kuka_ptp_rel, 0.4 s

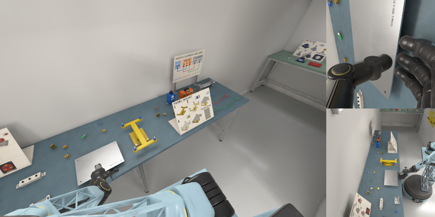R joints -89 54 -32 134 -143 32 29, 487 395 78, 75 10 -65, -65 -10 -76, 9, tips 0 7 164, 30 39 178, 0 39 178, -30 38 178. Torso joints 631. Base. Camera 16 170 928, 68 -30 -67, -40 -92 0

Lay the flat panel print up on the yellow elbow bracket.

PTP_REL {A1 1.06, A2 1.62, A3 0.74, A4 -1.72, A5 0.08, A6 0.08, A7 0.11}
GRIP(8.5)
